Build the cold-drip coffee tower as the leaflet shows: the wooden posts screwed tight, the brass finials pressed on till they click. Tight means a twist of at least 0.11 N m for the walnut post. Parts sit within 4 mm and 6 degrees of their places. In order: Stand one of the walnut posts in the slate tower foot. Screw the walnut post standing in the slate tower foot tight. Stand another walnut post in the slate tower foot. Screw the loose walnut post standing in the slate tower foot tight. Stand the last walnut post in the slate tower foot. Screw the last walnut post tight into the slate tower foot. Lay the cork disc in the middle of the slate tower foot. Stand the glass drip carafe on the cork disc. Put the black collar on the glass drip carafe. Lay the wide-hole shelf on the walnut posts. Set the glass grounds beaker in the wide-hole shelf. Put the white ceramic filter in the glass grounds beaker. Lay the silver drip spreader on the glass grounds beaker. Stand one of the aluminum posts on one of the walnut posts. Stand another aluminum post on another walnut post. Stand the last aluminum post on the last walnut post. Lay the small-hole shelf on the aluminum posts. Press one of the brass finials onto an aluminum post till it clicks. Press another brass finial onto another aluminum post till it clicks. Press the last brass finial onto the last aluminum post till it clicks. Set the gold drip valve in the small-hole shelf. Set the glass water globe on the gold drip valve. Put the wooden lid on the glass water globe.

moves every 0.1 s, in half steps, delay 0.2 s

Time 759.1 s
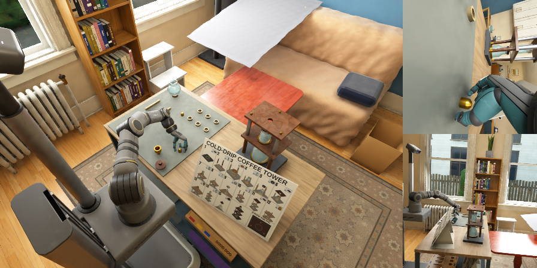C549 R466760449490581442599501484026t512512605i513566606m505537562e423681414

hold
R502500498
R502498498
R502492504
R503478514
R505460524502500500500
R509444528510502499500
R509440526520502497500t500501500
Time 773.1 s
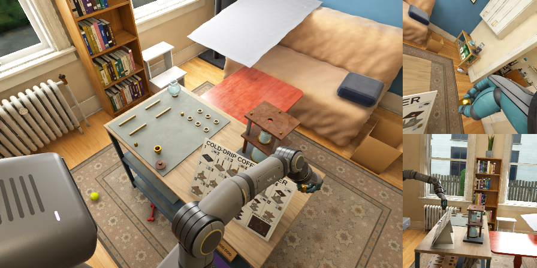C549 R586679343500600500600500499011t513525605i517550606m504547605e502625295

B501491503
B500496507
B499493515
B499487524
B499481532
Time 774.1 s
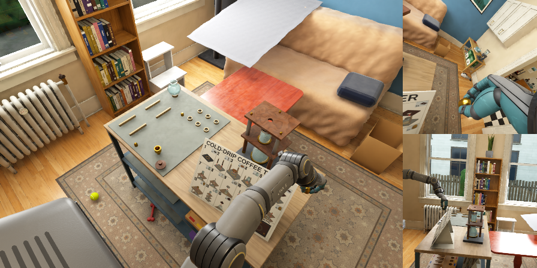C549 R584679347501600500599499516011t513525605i517550606m504547605e511624282

B496458571
R504506504t500518494 B496456576
B497453581
B497451584
B498449587
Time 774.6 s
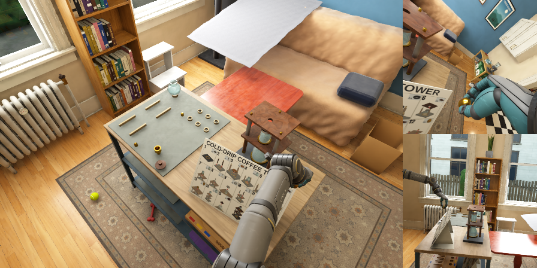C549 R574679351501600501591499540011t512525605i517550606m504548605e519624270

B498448589
B498447591
B498447591
B499447591
B499448589
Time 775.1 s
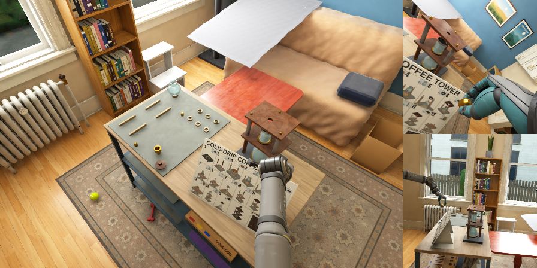C549 R560679354500600501575499567011t511525605i517550606m504548605e533624260

B498449587
R494500498500500500500 B499449584
R491498490 B498452582
R496502492 B498455577
R502504498498500500500 B498459572
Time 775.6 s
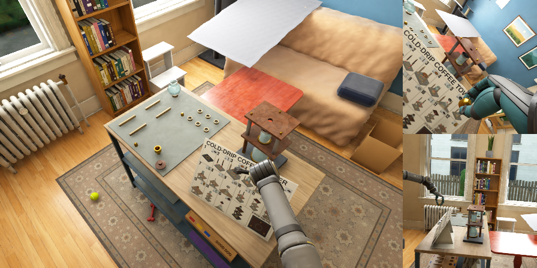C549 R547679354500600501551499586011t511525605i517550606m504548605e550623254

B498462567
B497465561
Rt503518494i500487495m500496498 B497468554
B498473547
B498477540
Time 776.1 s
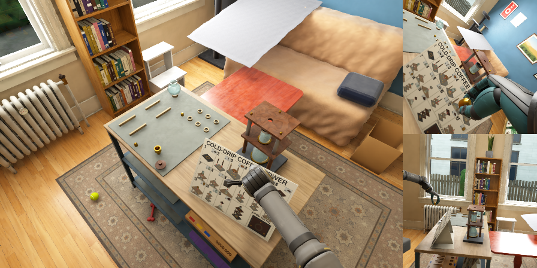C549 R537679350500600500531500595011t511525605i517550606m504548605e563623254

B499482532
B499486524
B499491515
B499495507
B501492505
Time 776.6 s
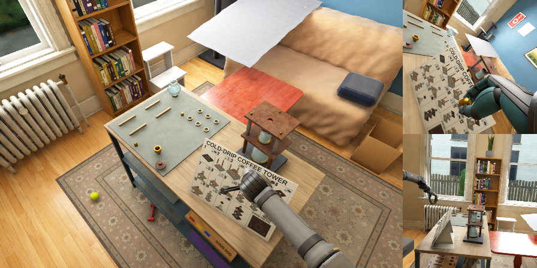C549 R533679348500600500521500598011t512526605i517550606m504548605e569623255

B503481510
B505465519
B507452526
B508442530
B509439532
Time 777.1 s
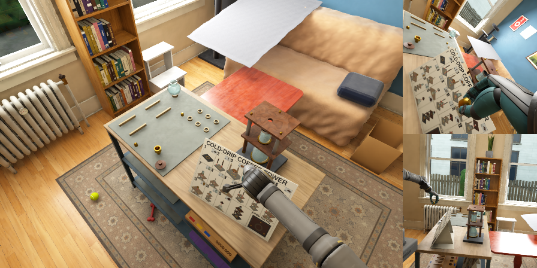C549 R536679354500600500516500599011t512526605i517550606m504548605e577623262

B509439532
B508445530
B507455524
B505470517
B502485508
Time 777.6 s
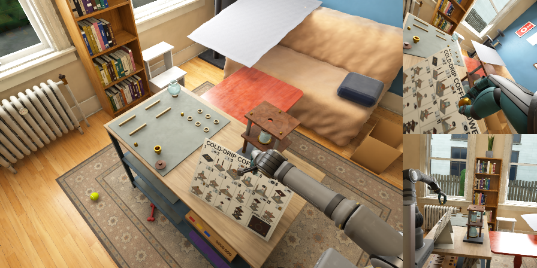C549 R544679368500600500506500600011t512526605i517550606m504548605e593623281

B503488503
B507479500
B512463500
B515453500
B516450501
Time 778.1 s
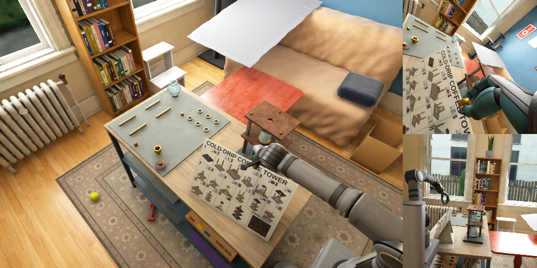C549 R547679376500600500504500600011t512526605i517550606m504548605e599623290

B514457501
B509470501
B504486500
hold
hold
